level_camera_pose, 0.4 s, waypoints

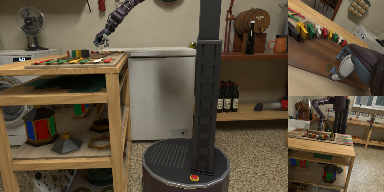R -261 50 1301, -3 98 -17, -99 0 15, 17, tips 13 16 90, 14 56 91, 5 37 62, -8 34 56, -18 33 50. Base. Camera 944, -1 27 96, 100 2 0
R435512575497598483401500515017t500500500i500500500m500500500r500500500l500500500 B500500500

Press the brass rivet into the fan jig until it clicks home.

R435517575497598483401500516016t500499500i501493500l500500499
